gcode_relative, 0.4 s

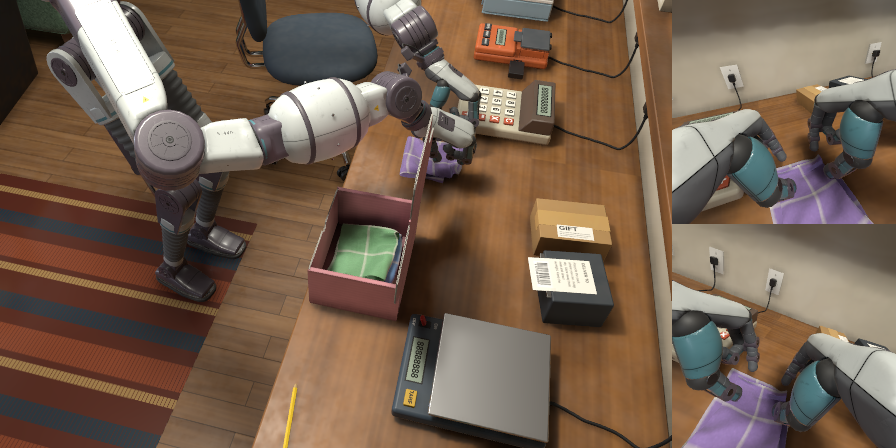R 805 14 808, 0 26 -97, 98 18 5, 18, tips 21 31 153, 23 85 155, 9 54 93. L 787 90 810, 13 -40 -91, -98 -19 -6, 18, tips 21 -31 153, 22 -86 155, 9 -54 93. Base. Camera 1004 -1024 1743, -28 60 -75, 91 42 0

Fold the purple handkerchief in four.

T1 G91 G1 X-1.1 Y-2.3 Z0.4 A-0.6 B0.0 C0.7 S15.4
T1 M100 (thumb) -0.1 1.6 0.0
T2 G91 G1 X-2.9 Y-2.2 Z0.0 A0.0 B0.0 C0.0 S16.9
